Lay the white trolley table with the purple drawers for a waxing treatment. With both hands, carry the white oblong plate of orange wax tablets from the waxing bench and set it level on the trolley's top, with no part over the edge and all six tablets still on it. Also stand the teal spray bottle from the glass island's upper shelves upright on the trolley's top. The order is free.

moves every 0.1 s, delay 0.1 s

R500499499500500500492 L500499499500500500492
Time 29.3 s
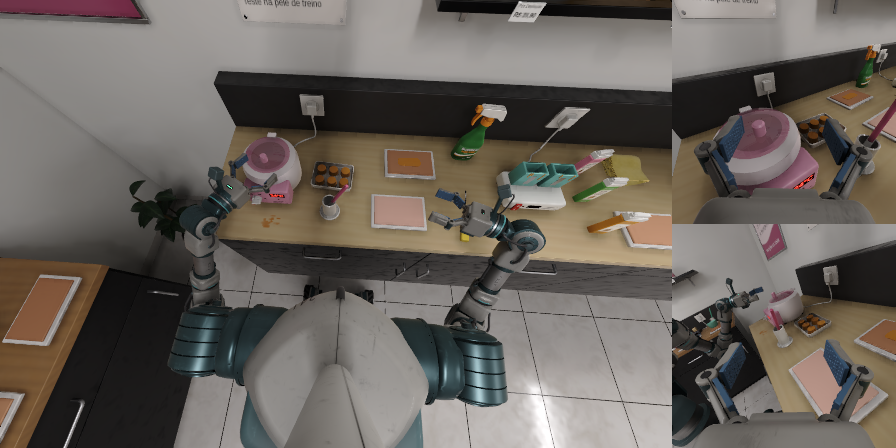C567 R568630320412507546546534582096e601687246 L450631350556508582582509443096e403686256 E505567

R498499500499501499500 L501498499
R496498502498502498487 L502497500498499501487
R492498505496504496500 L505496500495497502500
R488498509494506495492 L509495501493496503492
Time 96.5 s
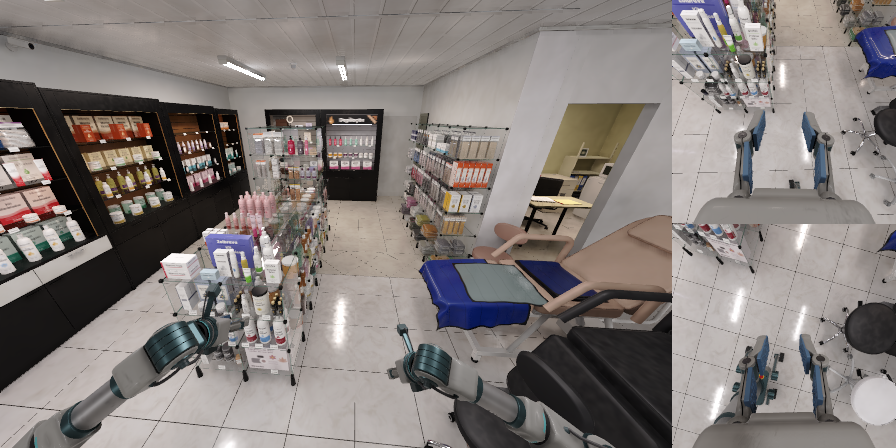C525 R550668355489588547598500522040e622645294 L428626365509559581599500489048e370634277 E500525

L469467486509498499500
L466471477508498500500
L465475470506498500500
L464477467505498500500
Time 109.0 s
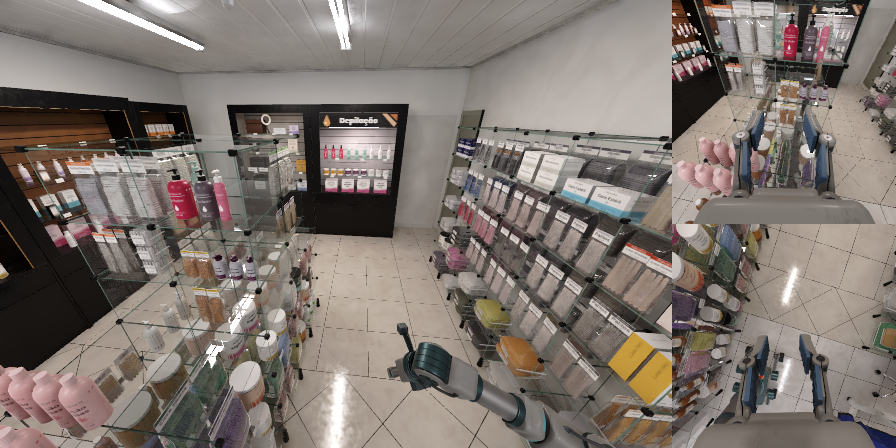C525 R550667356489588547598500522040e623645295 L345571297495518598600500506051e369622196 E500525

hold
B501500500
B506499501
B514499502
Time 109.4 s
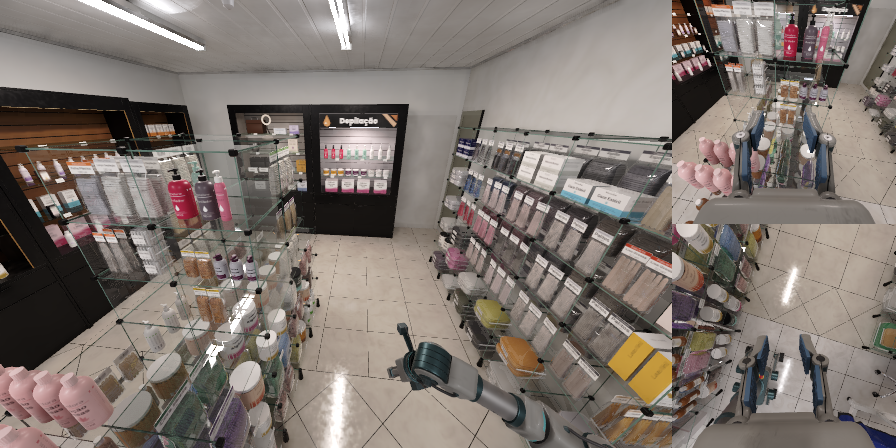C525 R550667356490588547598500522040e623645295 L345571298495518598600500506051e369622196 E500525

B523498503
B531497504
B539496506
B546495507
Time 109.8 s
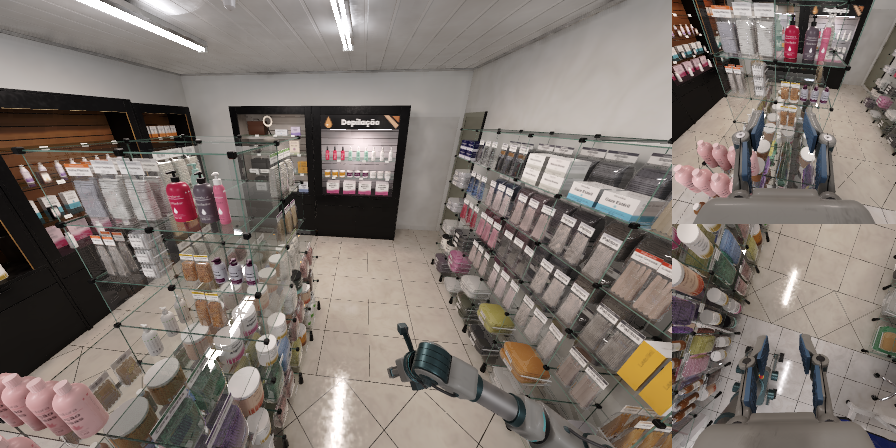C524 R551667356490587547598500522040e623645299 L346571298495517598600500505051e370622200 E500525

B553494508
B558494508
B562494509
B566494510
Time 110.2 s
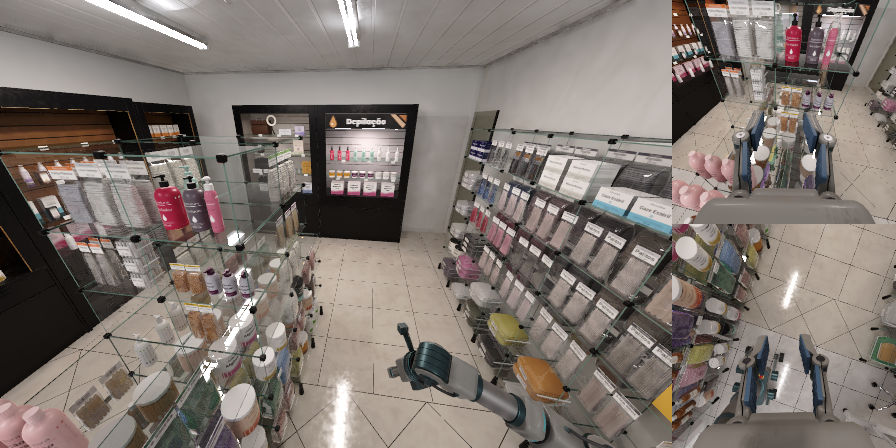C525 R551667356489587547598500522040e623645295 L346571298495518598600500506051e369622197 E500525

B568494510
B569494509
B570493509
L501498497 B568493510
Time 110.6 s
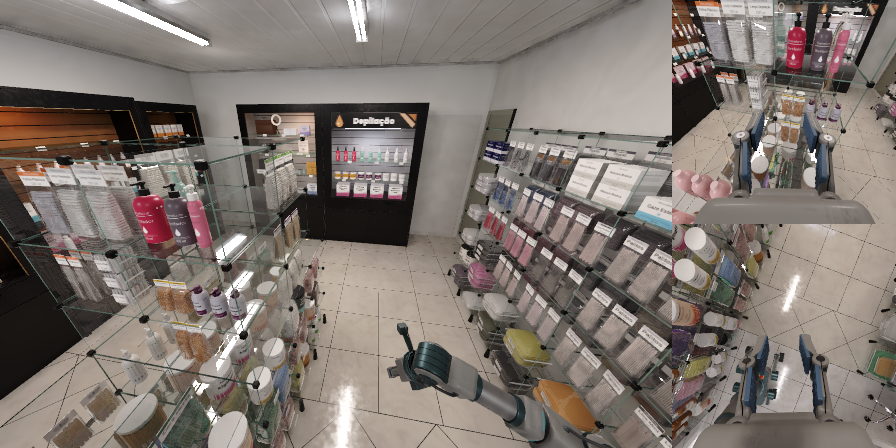C525 R550667356489588547598500522040e622645295 L345571298495518598600500505051e369622196 E500525

B565493510
B562494509
B558495508
B552495507
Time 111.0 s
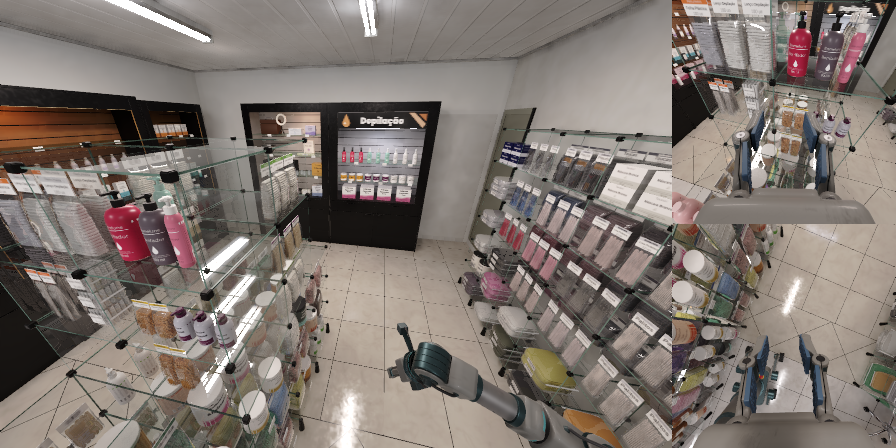C525 R550667356489588547598500522040e623645294 L345571297495518598600500506051e369622195 E500525

B546495507
B538496506
B530497504
B522498503
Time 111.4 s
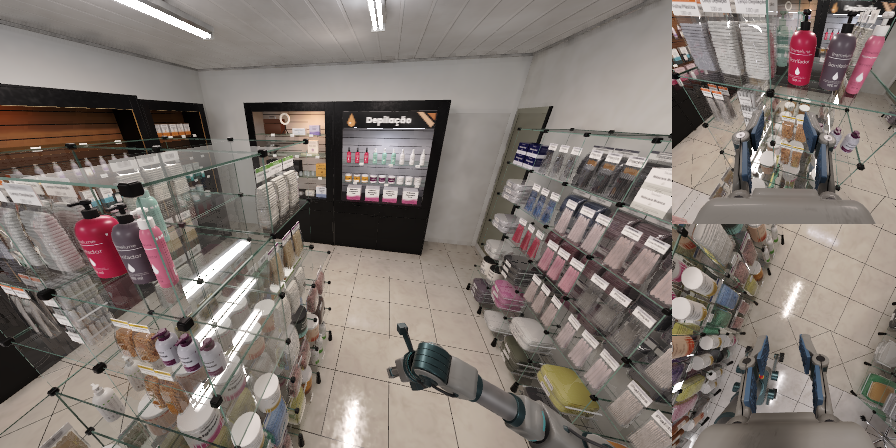C525 R550668355489588547598500522040e622645295 L345571297495518598600500506051e369622196 E500525

B513499502
hold
hold
hold
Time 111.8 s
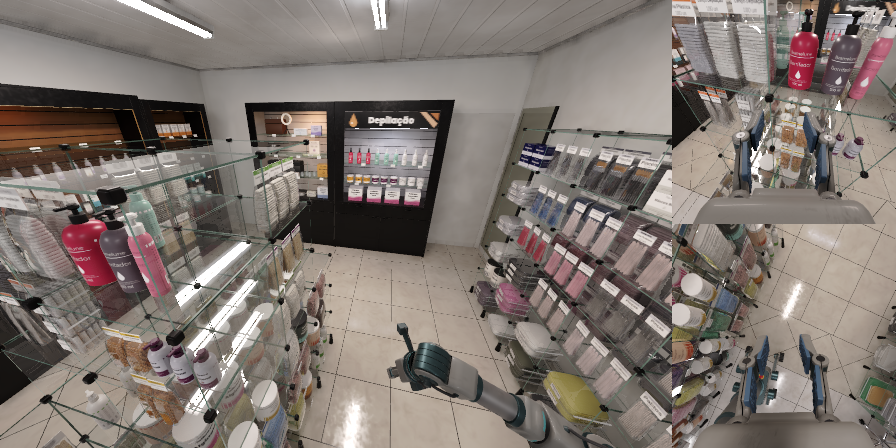C525 R550668355489588547598500522040e622645293 L345571297495518598600500506051e369622194 E500525

hold
hold
L502498502
L503494505502501500500
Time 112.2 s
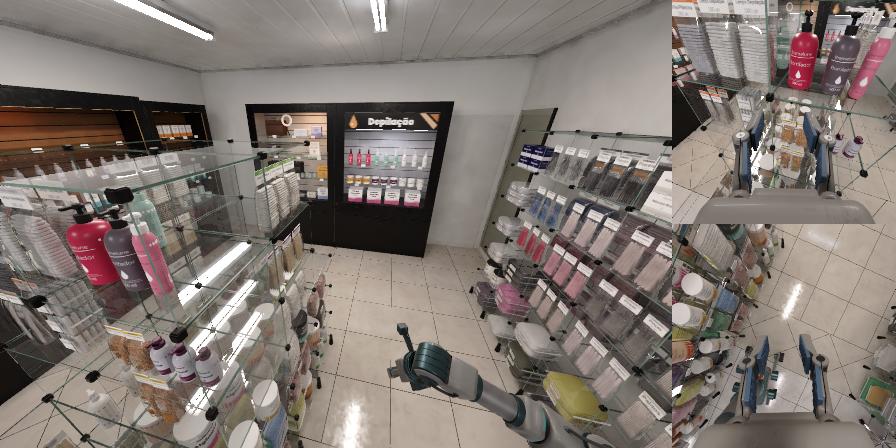C525 R550667356490588547598500522040e623645295 L345571297495518598600500506051e369622196 E500525

L504489511504502500497
L505483523507504500500
L506477534510507499496
L507474540512508499500
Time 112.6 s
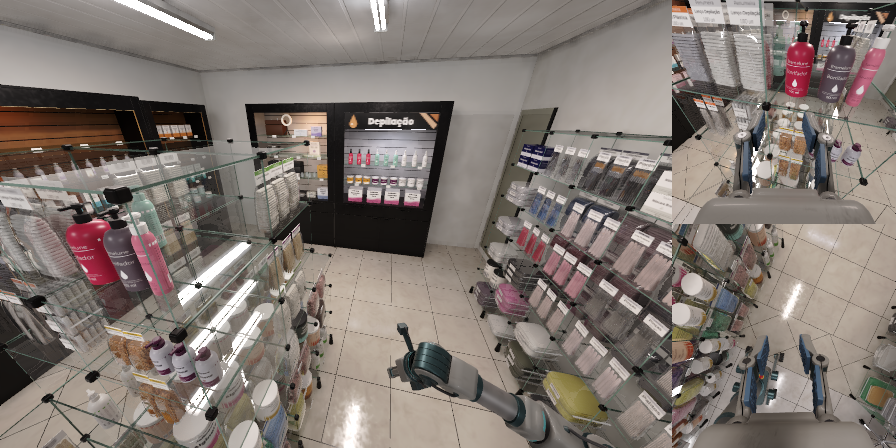C525 R550667356489588547598500522040e623645295 L346567304498512599600500502048e367621202 E500525

L507473542513507500500
L508472541513507500500
L508472540513507499500
L509477541511506499500
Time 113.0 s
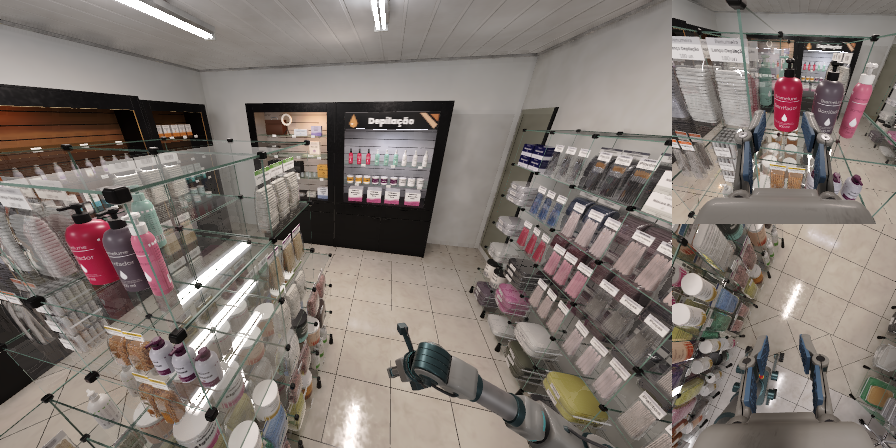C525 R550667356490588547598500522040e623645294 L348557322510495599599499490047e361620219 E500525

L509483544508504500500
L509489544505501500500
L510494542
L508496531
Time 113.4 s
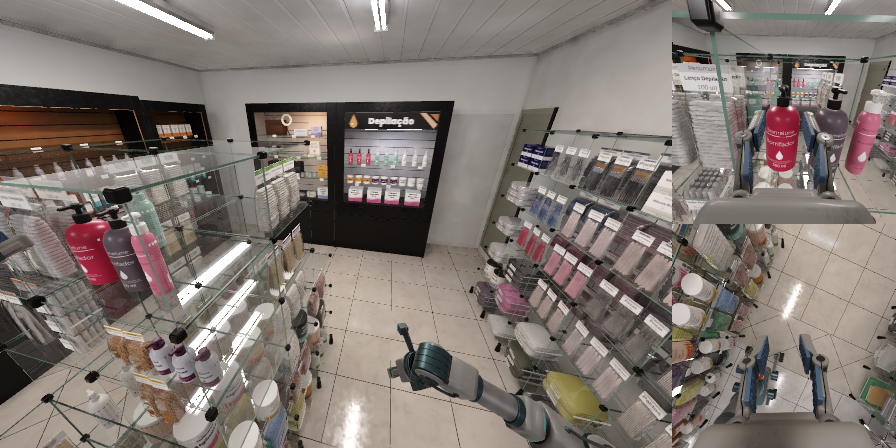C525 R551667356490588547598500522040e623645294 L351550341517484597599500483047e360620240 E500525

L505497517501500500500
L503497506
hold
hold
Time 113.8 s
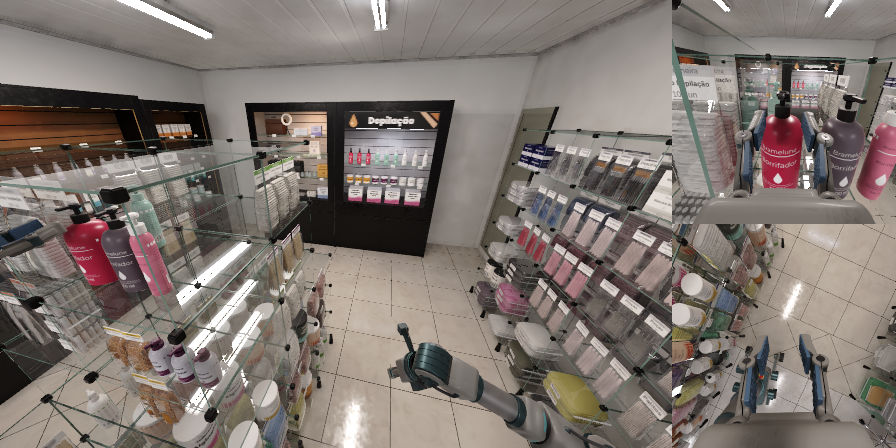C525 R550667355489588547598500522040e623645294 L353550351517483597599500483047e361620249 E500525

hold
L503499504
L504499510
L505498517
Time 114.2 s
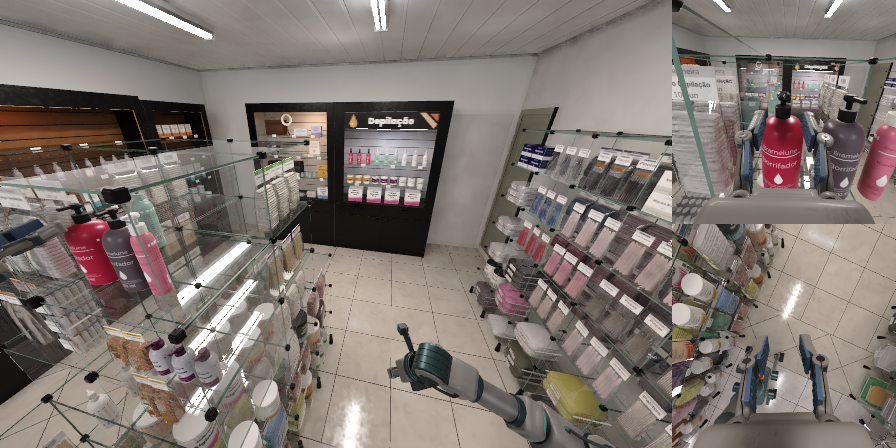C525 R550667355490588547598500522040e623645294 L353550352516483597599500483047e361620250 E500525

L505498522e505495520
L505498522e505494519
L505498518500499499500e505496519
L505498513
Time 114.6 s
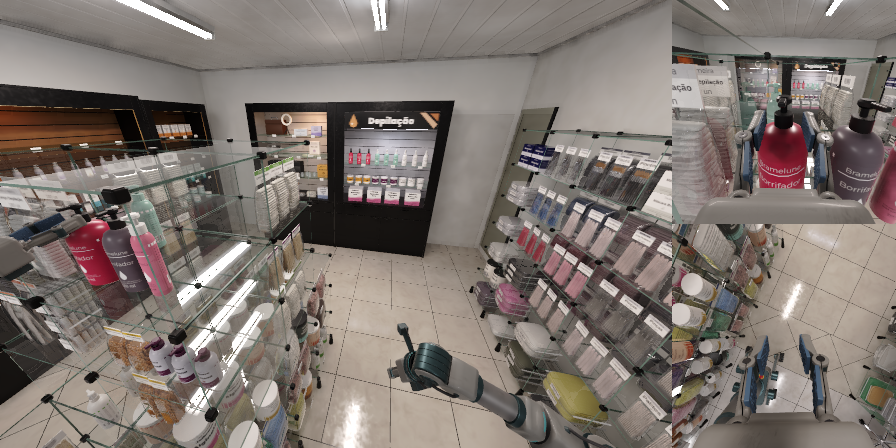C525 R550668355490588547598500522040e623645294 L354550361517483597599500483047e363618257 E500525

L504498509
L503498506
L502498503
L502498501
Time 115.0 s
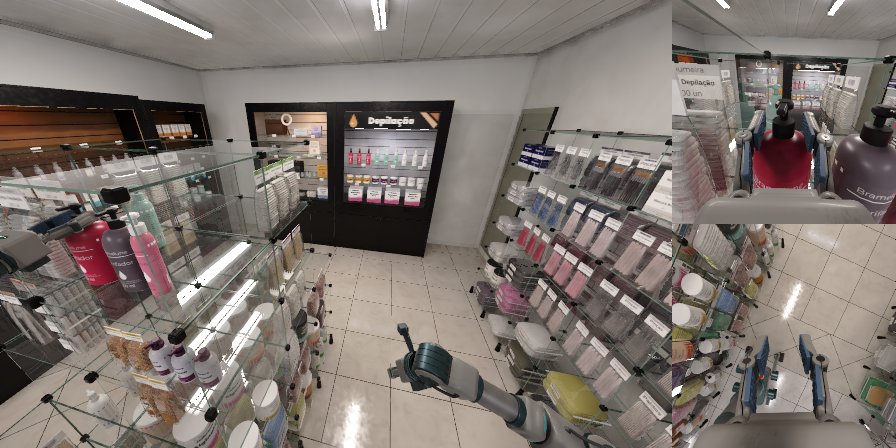C525 R550667355489588547598500522040e623645294 L355550367516483597599499484047e364618262 E500525

hold
hold
L502497498500500501460
L502497498500500501460
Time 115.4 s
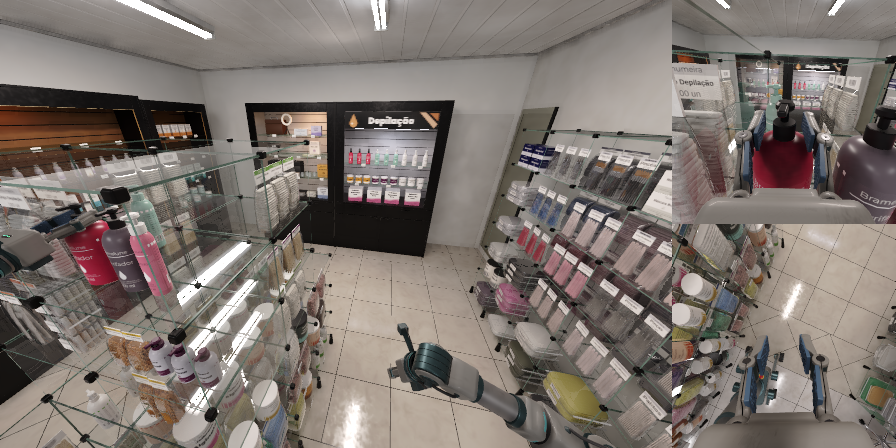C525 R550667355489588547598500522040e623645294 L355550367516483597599500484047e364618263 E500525

L502498498500500500460
L502498498500500500461
hold
hold
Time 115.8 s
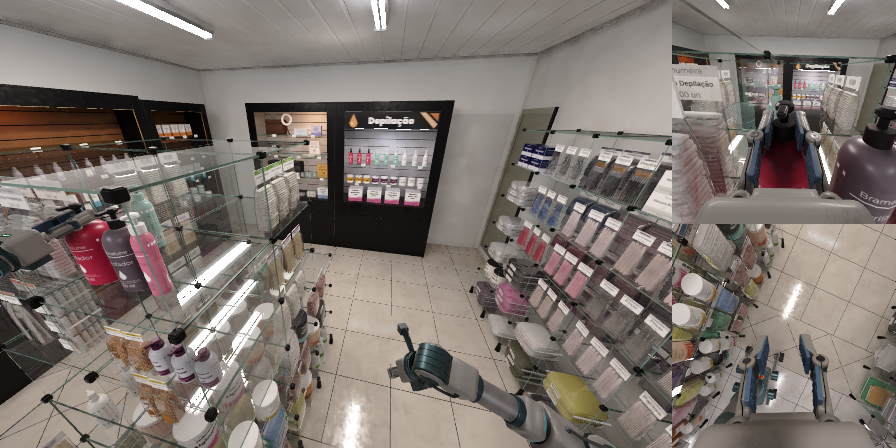C525 R550667355489588547598500522040e623645294 L355550367516483597599500484026e364618263 E500525

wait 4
L501498497
hold
L501498497500500500500
hold
hold
L502496497
L502494495
L502492486
L501491475
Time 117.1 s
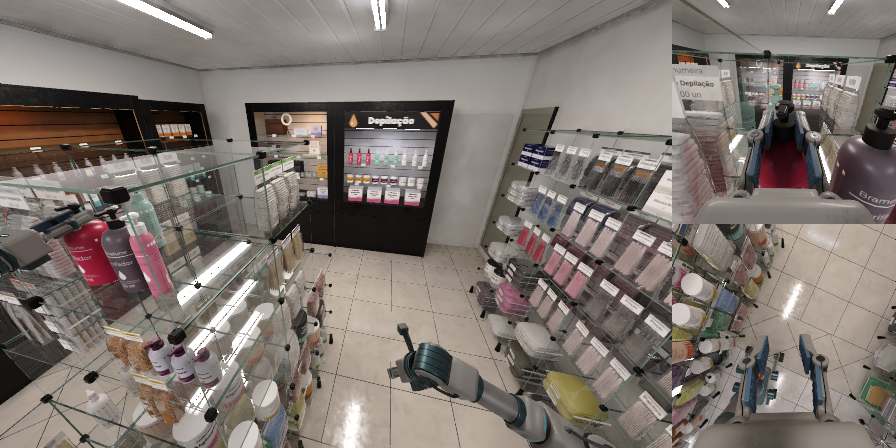C525 R550667355490588547598500522040e623645293 L355549366516484597599500484026e364617261 E500525

R502498497 L498491466
L497493460501501500500
L498496459
L502497462
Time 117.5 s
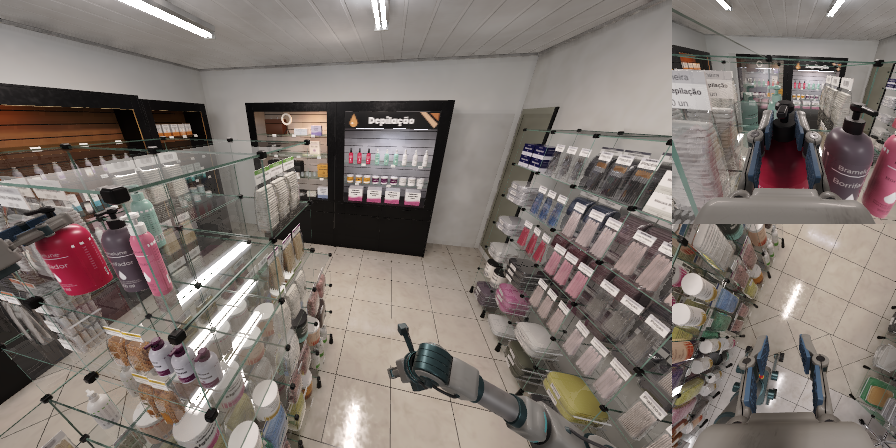C525 R551667355489588547598500522040e623644293 L354548354516483597599499484026e362618253 E500525

L515497470
L530496478
L543496483501500501500
L551496486
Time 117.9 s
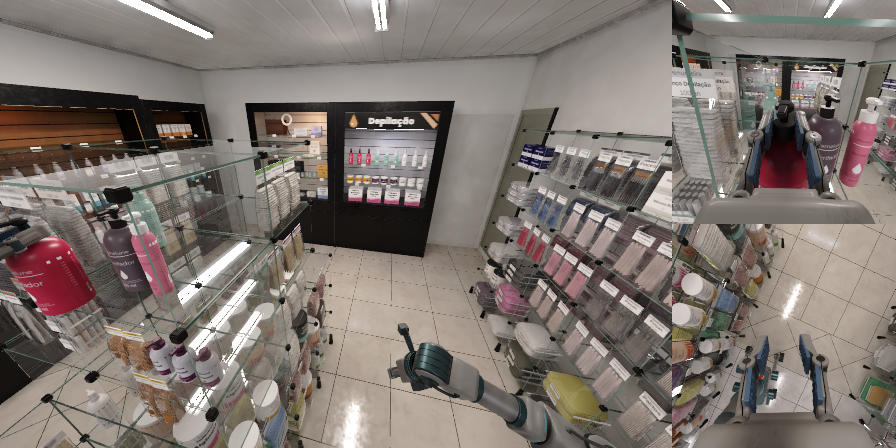C525 R551667355490588547598500522040e624645294 L359548341516483597599499484026e361620241 E500525

L553496487500500500500
L551496487
L550497487
L550497487
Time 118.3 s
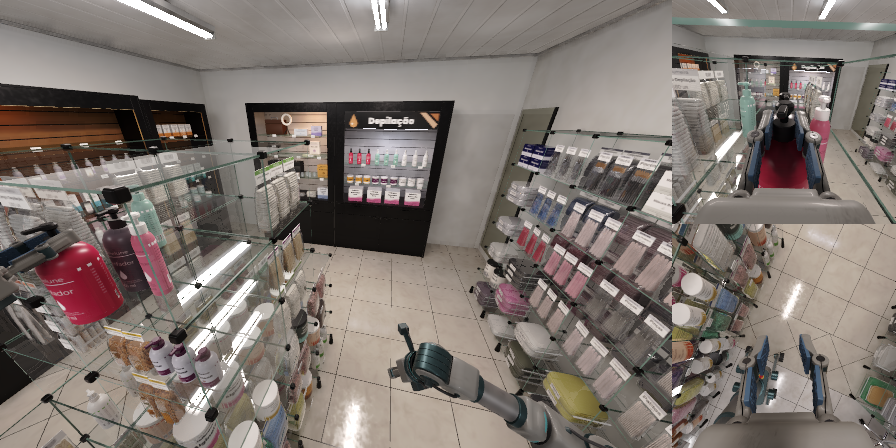C525 R551667355490588547598500522040e623645294 L380548336515483597599499485026e360620237 E500525

L550497487
L549496488501500501500
L546497493
L540497499501500500500e505493528
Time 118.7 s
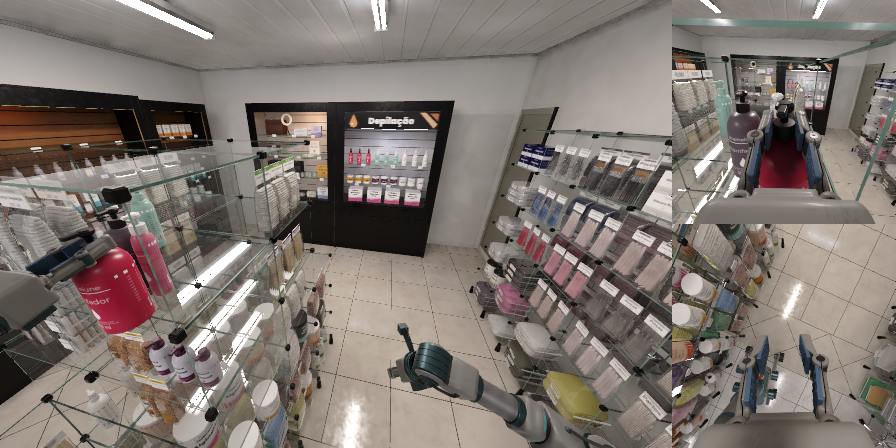C525 R551667355490588547598500522040e623645294 L401547332515483597599500485026e360619243 E500525

L527498511e505494525
L515498519e506497526
L507501519e504502519
L504503512e502501508
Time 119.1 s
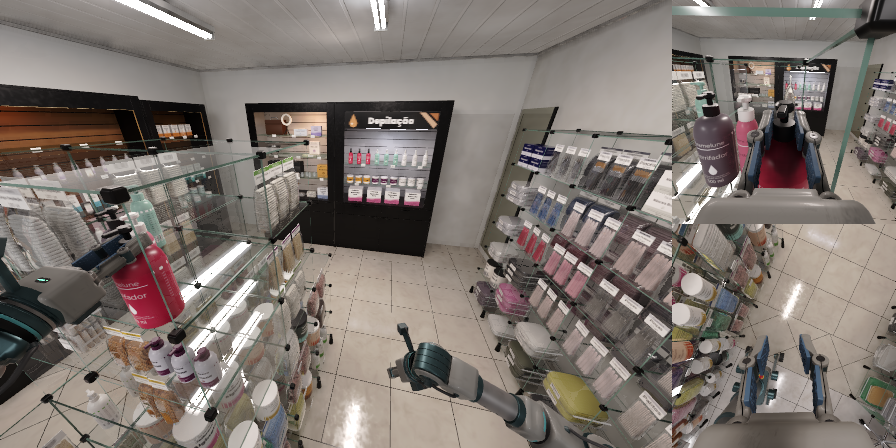C525 R550667355489588547598500522040e622645294 L413548337515483597599500485026e362617256 E500525

L502502504
L501501498500500500519
hold
hold
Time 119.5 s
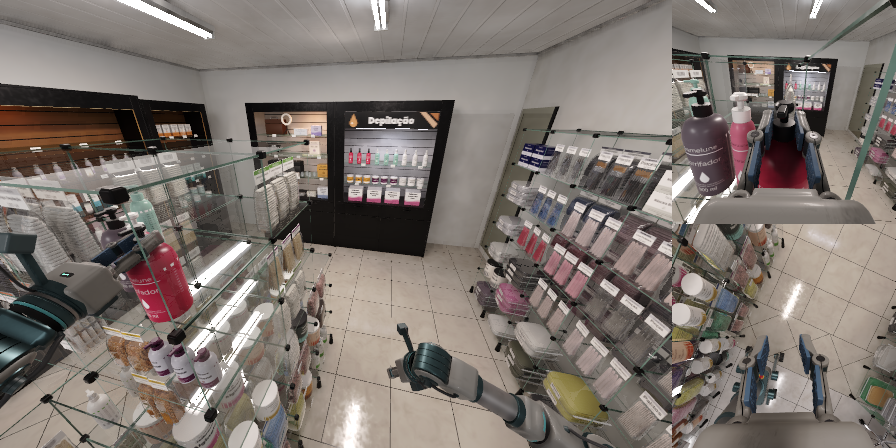C525 R550667355489588547598500522040e623645294 L413549340515482597599500485027e362618255 E500525

hold
L502499498
L500499491
L499499480
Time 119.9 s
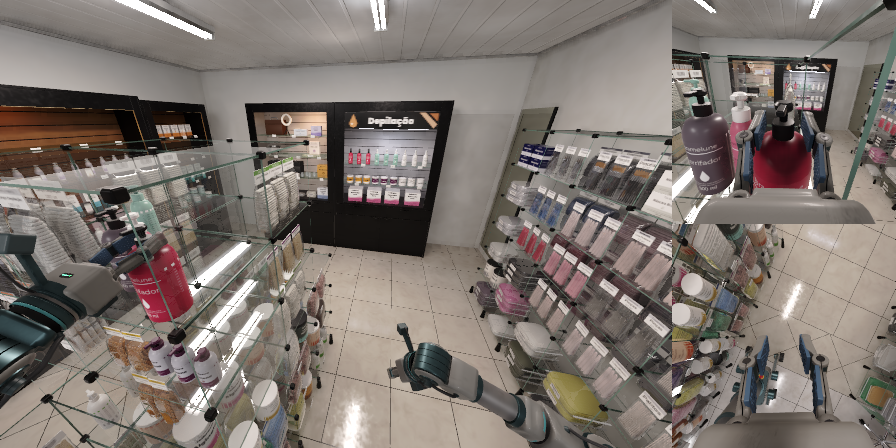C525 R550667355489588547598500522040e622645294 L413550339515483597599500485046e361618254 E500525

L497498466
L493498457
L487498459
L481498468499499500497
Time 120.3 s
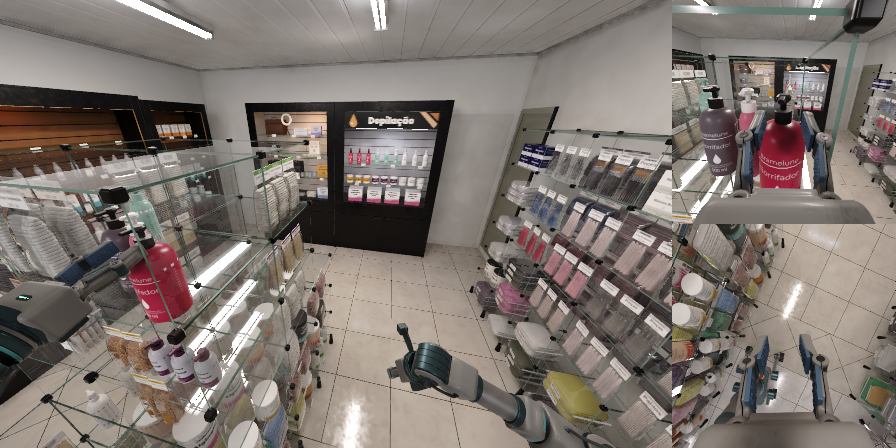C525 R550667355489588547598500522040e622645294 L411550327515482597599500485046e360618244 E500525

L470499486499498500500
L460499501499498500500
L454500509499498501500
L452500510500497501500
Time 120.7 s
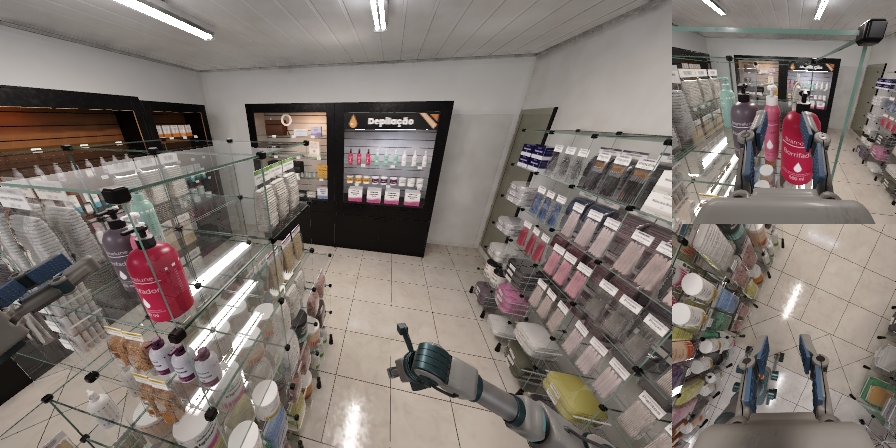C525 R550667356489588547598500522040e622645295 L396550321512483598599500488043e360621226 E500525

L451499509500497500500
L453498508500497500497e500502498
L453499509500497500500e499503504
L454499510500497500500
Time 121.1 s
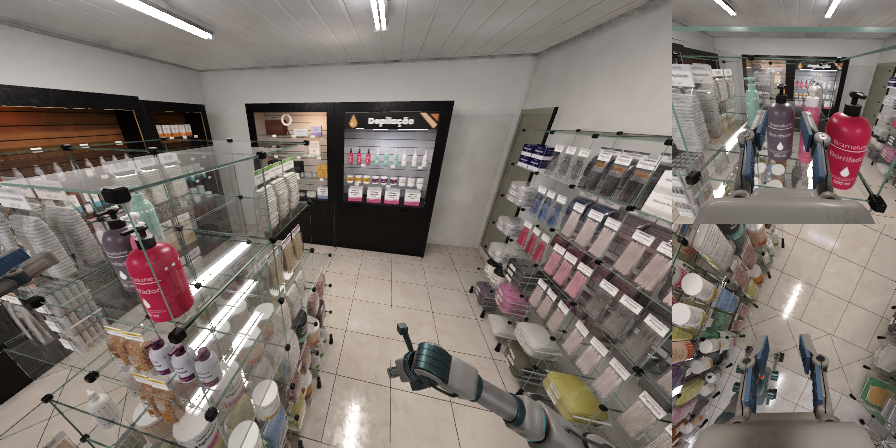C525 R550667356489588547598500522040e623645295 L374550325508484598600500491041e360622224 E500525

L457499513499497500500
L463499517499497500500
L478498528
L492497539
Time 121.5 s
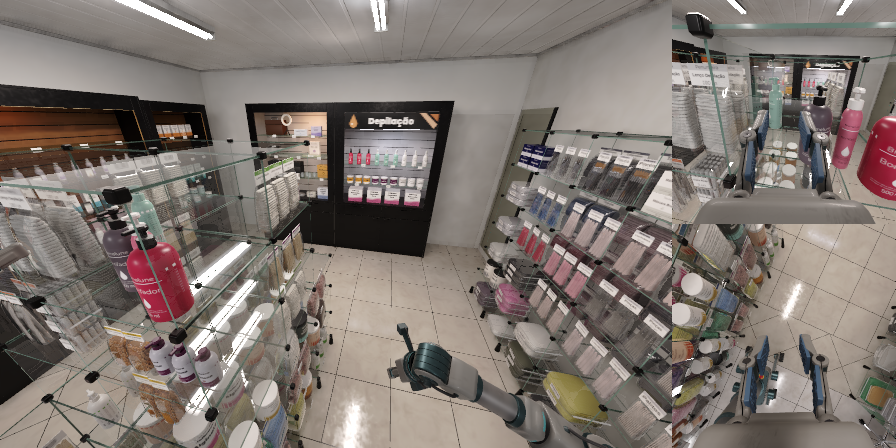C525 R550667356490588547598500522040e623645295 L357551331506485599600500494040e360621228 E500525

L501497546
L505498548
L506498549
L506497548
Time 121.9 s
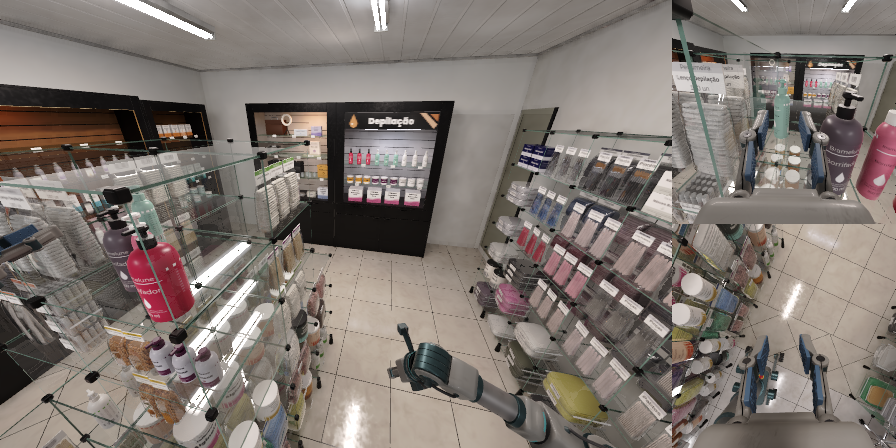C525 R551668355490588547598500522040e623645294 L355551350505485599600500494040e360620245 E500525

L506497547
L506497547
L506497548
L506497546
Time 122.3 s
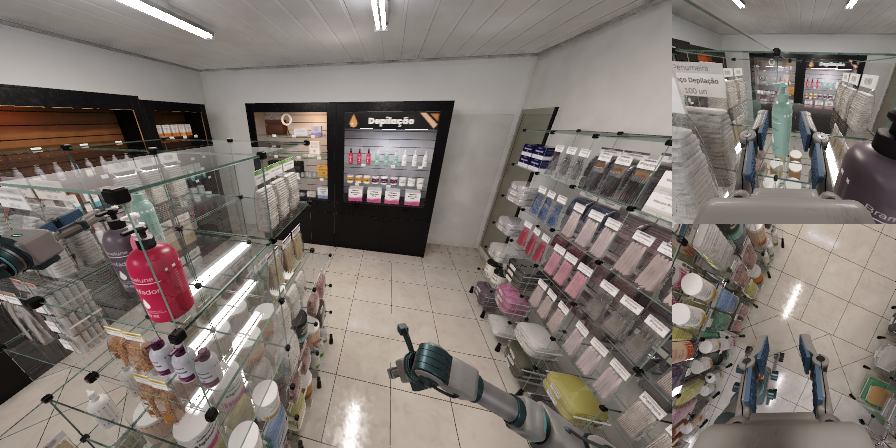C525 R551667355490588547598500522040e623645294 L356551371505485599600500494040e365617265 E500525

L505497534
L505497521
L503497508
hold
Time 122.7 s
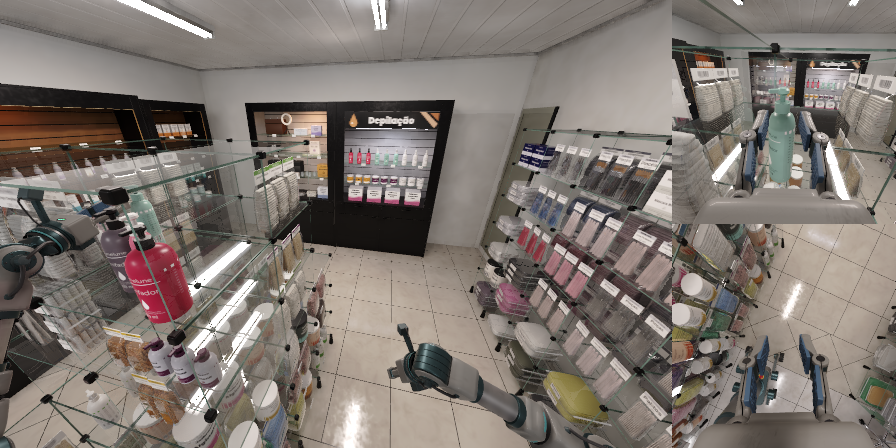C525 R550668355489588547598500522040e623645293 L356551388505485599600500495040e372614279 E500525

L502497497501499500500
hold
hold
hold
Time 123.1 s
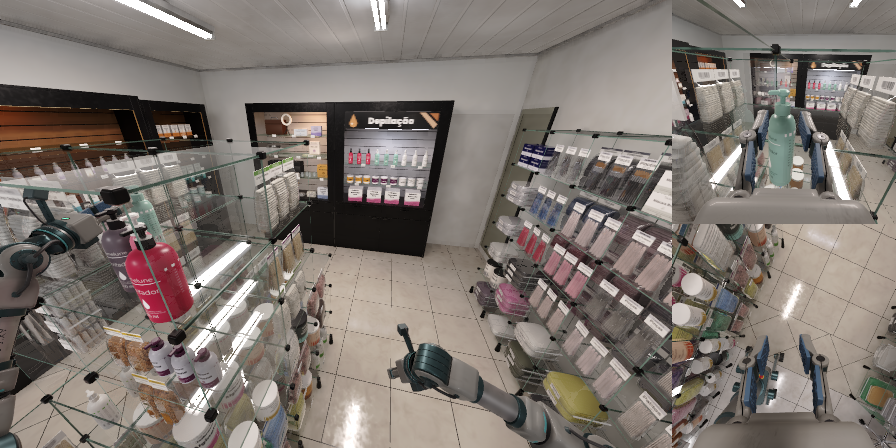C525 R550667355489588547598500522040e623645294 L356551388504484599600500496040e372614279 E500525

hold
L502498503
L502498509
L502497517
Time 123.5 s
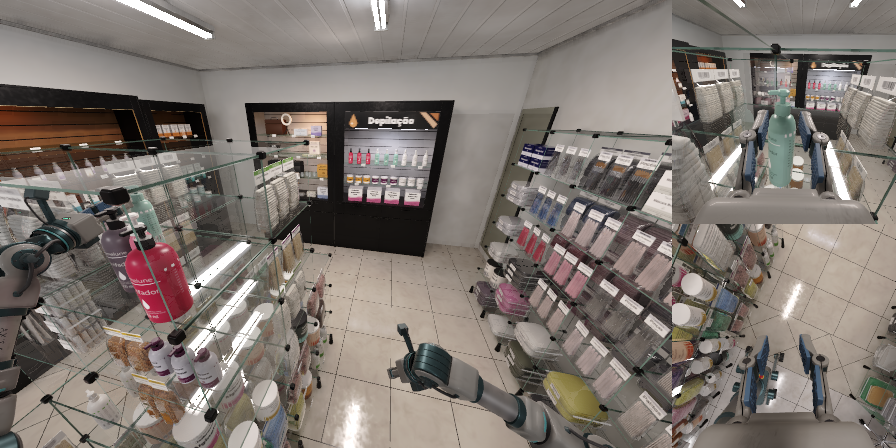C525 R550667355489588547598500522040e623645294 L356551389504484599600500496040e373614280 E500525

L503497523
L503498523
L503498519
L502498514
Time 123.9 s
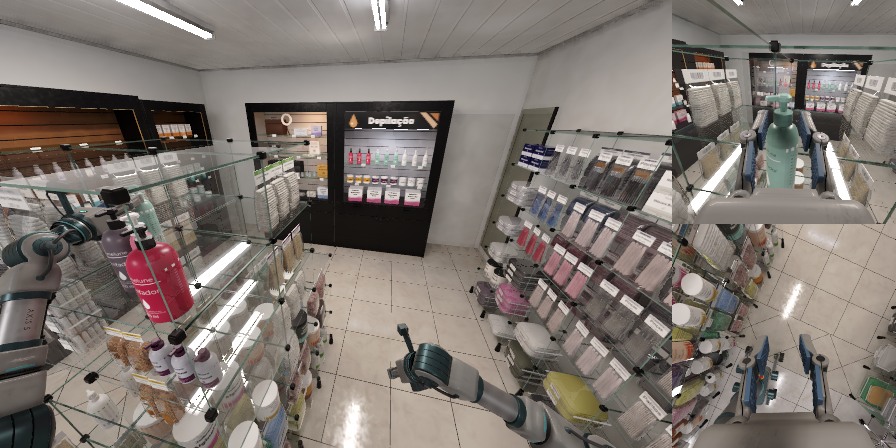C525 R550668355490588547598500522040e623645293 L357551399505484599600500495040e379609288 E500525

L502497509
L502498505
L502498503
L502498501
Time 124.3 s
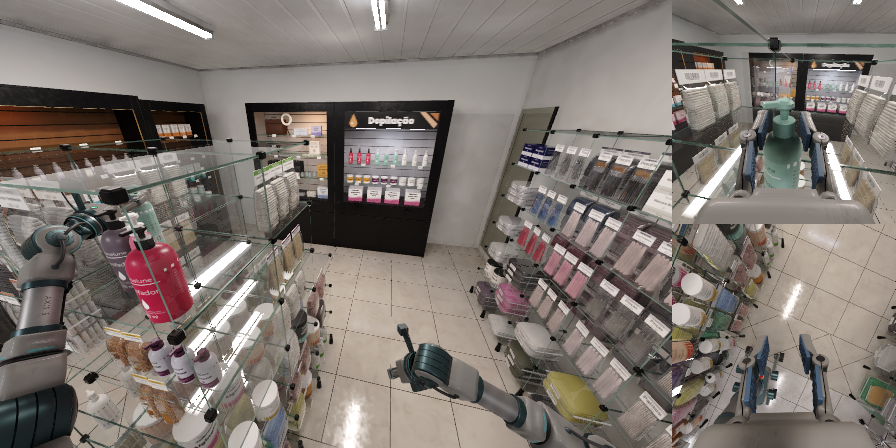C525 R550667355490588547598500522040e623645293 L357551404505484599600500495040e384606292 E500525

hold
hold
L502498497500500500461
hold
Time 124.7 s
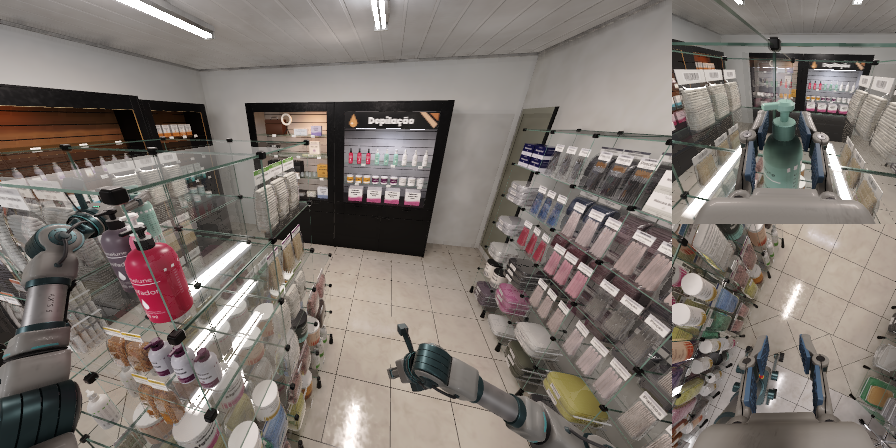C525 R550667355489588547598500522040e623645293 L357551405504484599600500496040e385605293 E500525

hold
hold
hold
hold
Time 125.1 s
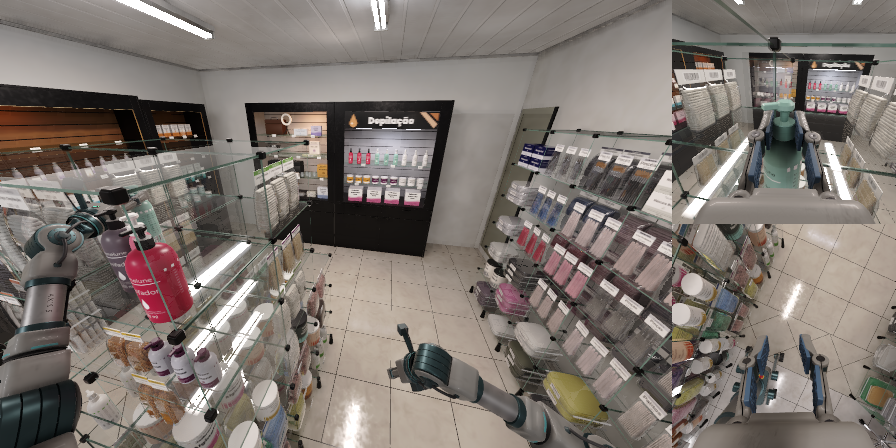C525 R550667355489588547598500522040e623645294 L357551405504484599600500495025e385605293 E500525

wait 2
L502496495
L502494491
L501493479
L501494467
L500494459
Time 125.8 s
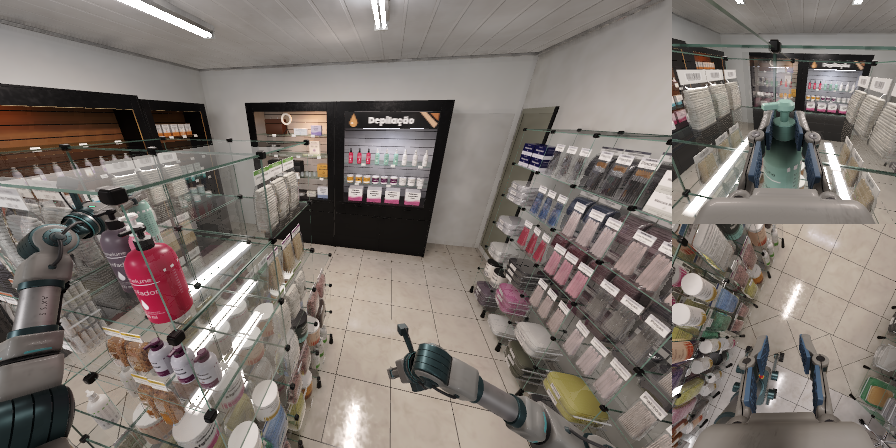C525 R550668355489588547598500522040e623645293 L356550401504485599600500496025e382607290 E500525

L500495456e475512468
L501497454e476512465
L501498455
L501497456
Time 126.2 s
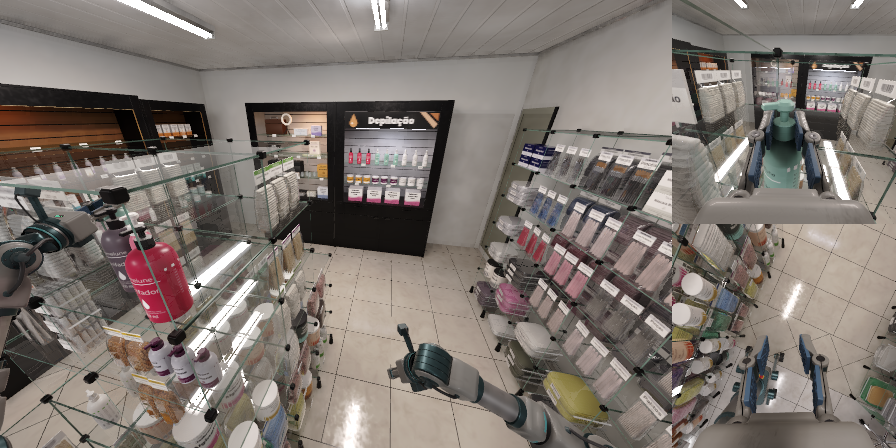C525 R550667355489588547598500522040e623644294 L356549382504485599600499496025e369614272 E500525

L501497456
L501497455
L501496455
L500497456
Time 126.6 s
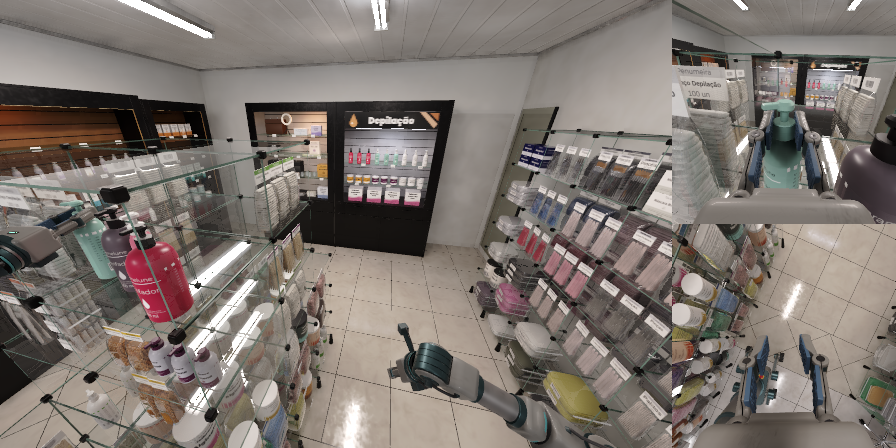C525 R551667355489588547598500522040e623644293 L355549366504484599600500496025e364617260 E500525

L501497457
L507497459
L515497464500502500500
L530497473500505501500
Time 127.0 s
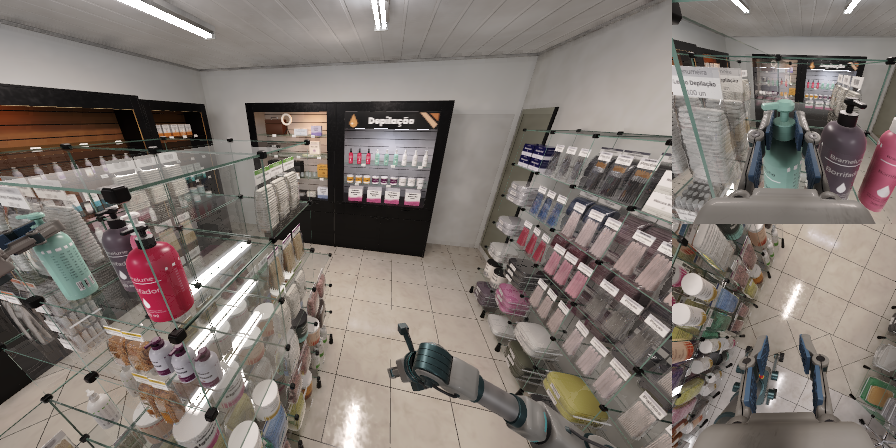C525 R551667355489588547598500522040e623644294 L356549348504484599600500496025e360619245 E500525

L545496481500507501500
L553496485500507500500
L554497488500508500500
L547497495501507501500
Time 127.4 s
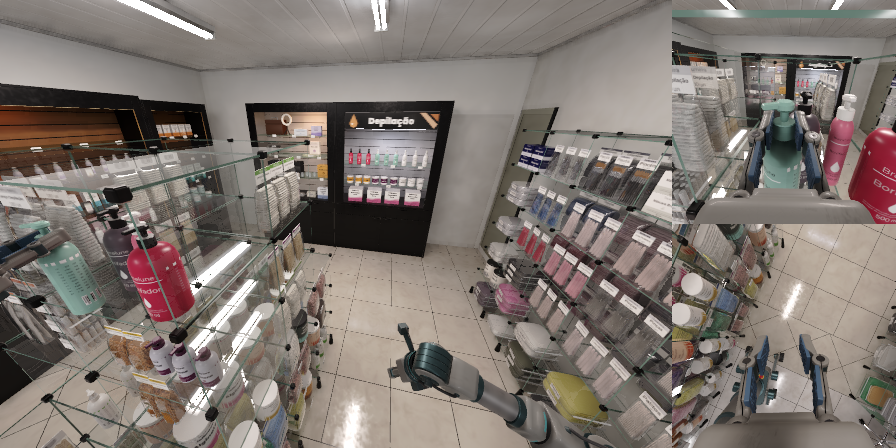C525 R551667355490588547598500522040e623644294 L372549339512485598599499488025e360620238 E500525

L537497501501505501500
L523500507
L511502510500502500500
L505503506
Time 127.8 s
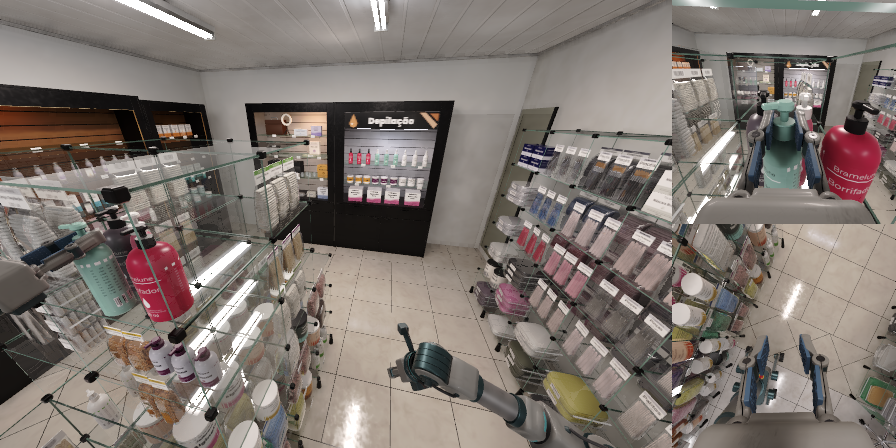C525 R550667355489588547598500522040e623645294 L387549340519484597598500481025e359620241 E500525

L502502500500500500514
L501502498
hold
L501499499
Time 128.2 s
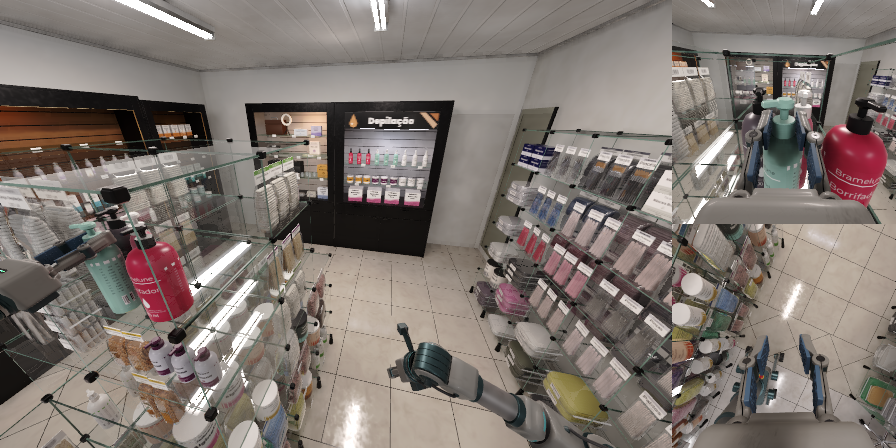C525 R550667355489588547598500522040e623645294 L388551342519484597598500480036e359620241 E500525

L501498498
L500498490
L498498480
L495498466
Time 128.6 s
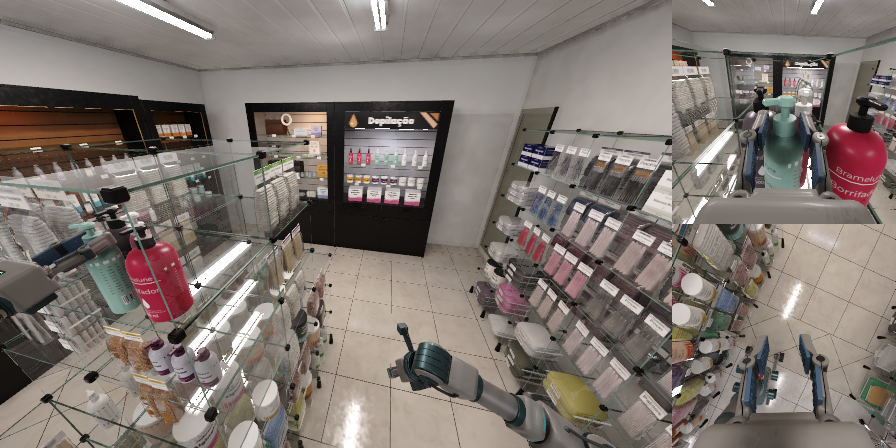C525 R550667355489588547598500522040e623645294 L388551341519485597598500480039e359620239 E500525

L496497456501500500504
L506497458e501505470
L520498468500499500506
L536498480500498500500
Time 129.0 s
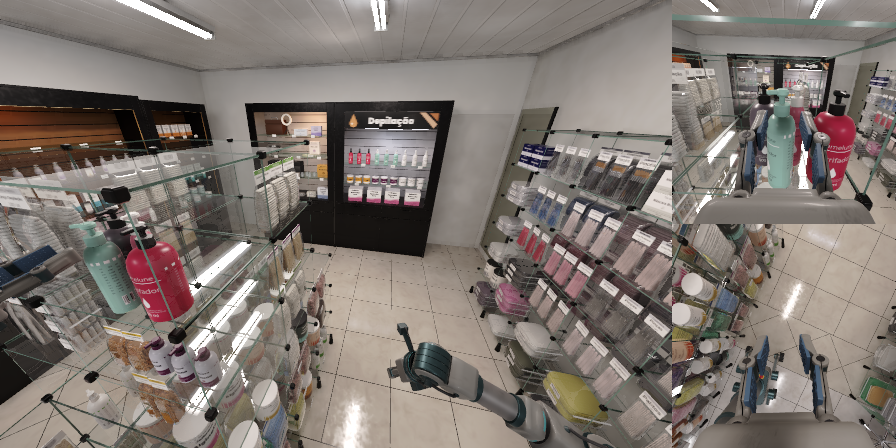C525 R550667355489588547598500522040e623645295 L387551325519483597598500481043e360621226 E500525

L547498489500498500500
L548497496500498500500
L542496501501498500500
L528497506
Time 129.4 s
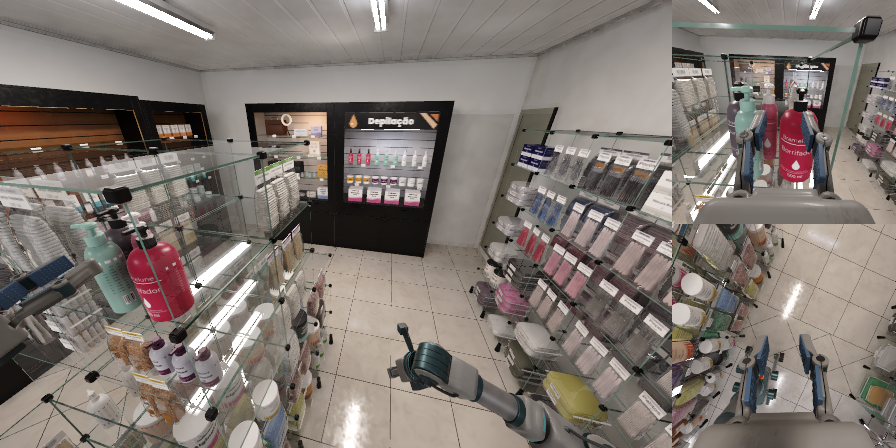C525 R550667356490588547598500522040e623645295 L404550320515483597599500484045e360620231 E500525

L514498508
L505498505
hold
hold
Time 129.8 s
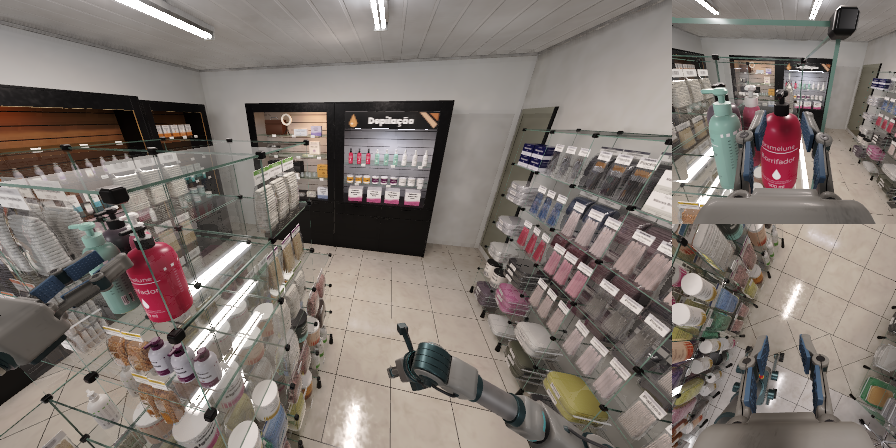C525 R550667355489588547598500522040e622645294 L411550323515483597599500485045e359619241 E500525

hold
L502498504
L503499511
L504499520
